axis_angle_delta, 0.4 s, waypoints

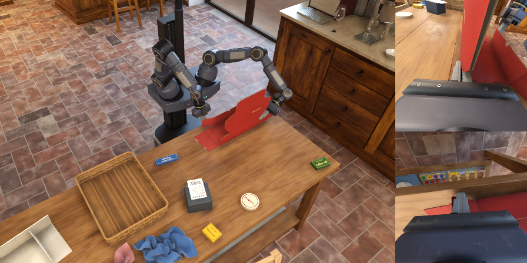R 415 -116 775, 23 11 -97, -2 99 10, 0. L 607 166 815, 1 -93 -38, -100 -2 3, 3. Base. Camera 1558 -955 2112, -58 40 -71, 57 82 0

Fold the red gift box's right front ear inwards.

right position: 6.2 -0.5 0.4; rotation: 0.84 0.53 0.10 12.8
left position: 0.0 0.0 0.0; rotation: -0.15 -0.96 -0.25 0.3; gripper: 0.0
base: 0.0 0.0 0.0
